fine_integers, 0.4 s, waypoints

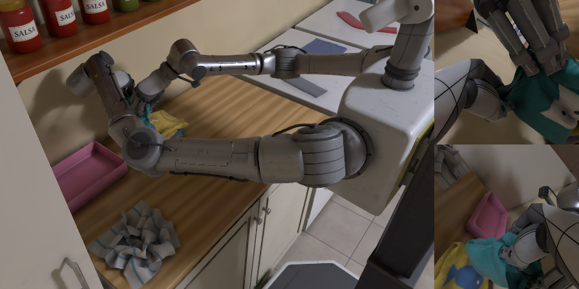R 723 205 189, 41 11 -91, 2 99 13, 3, tips 18 45 133, 20 64 135, 7 63 135, -11 58 132. L 832 203 188, 38 -24 -90, 2 97 -25, 0, tips 18 -48 132, 20 -65 136, 7 -63 135, -11 -56 132. Base. Camera -123 761 915, 51 -54 -67, -73 -68 0
72328,20488,18869,621,27155,1749,297,1768,4458,13278,1959,6432,13545,663,6318,13543,-1118,5835,13154,83218,20304,18801,-477,27345,-3544,33,1824,-4754,13200,2016,-6545,13581,689,-6269,13535,-1113,-5648,13152,0,0,0

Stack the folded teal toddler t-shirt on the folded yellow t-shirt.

72242,18643,17998,659,27482,1746,0,2170,7759,11556,2144,4190,12592,612,5139,12968,-1115,5818,13168,83282,18515,17942,-274,27536,-2950,0,2225,-7760,11497,2122,-4014,12510,622,-5150,13006,-1114,-5642,13154,-3,-6,0
